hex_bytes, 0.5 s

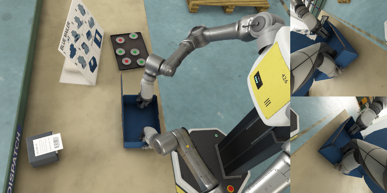R 102 1110 677, -33 94 9, 5 12 -99, 8, tips 16 36 134, 25 61 134, 6 60 134, -12 46 55. L 121 1110 441, -31 94 -14, 10 -11 -99, 11, tips 16 -36 134, 25 -64 134, 7 -62 133, -12 -46 55. Base. Camera 1141, 10 84 54, 99 -11 0

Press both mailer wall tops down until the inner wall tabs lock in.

7C57FE74B7977F080177E7BC66282080295F81D80295481D8057DA8677C380574D875802801B027D78F581B80076680F80074381780782D867800800800
